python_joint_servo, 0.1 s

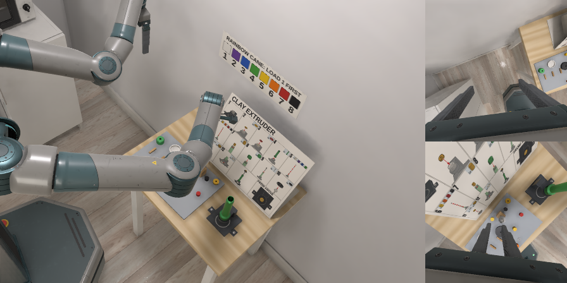R joints 77 26 -91 72 -100 80 -87, 712 -182 162, 0 -1 -100, -71 -70 1, 30. L joints 66 -24 51 87 -64 -116 -50, 675 308 310, 0 0 -100, 0 -100 0, 128. Torso joints 806. Base. Camera 146 -857 1434, 39 44 -81, 85 -51 13
right.servo_j([1.340, 0.456, -1.590, 1.259, -1.739, 1.399, -1.525])
right.gripper.move(0.030)
left.servo_j([1.158, -0.412, 0.886, 1.518, -1.119, -2.017, -0.868])
left.gripper.move(0.128)
torso.move(0.806)
base.move(0.000, 0.000, 0.000)

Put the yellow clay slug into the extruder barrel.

right.servo_j([1.256, 0.387, -1.606, 1.150, -1.785, 1.308, -1.497])
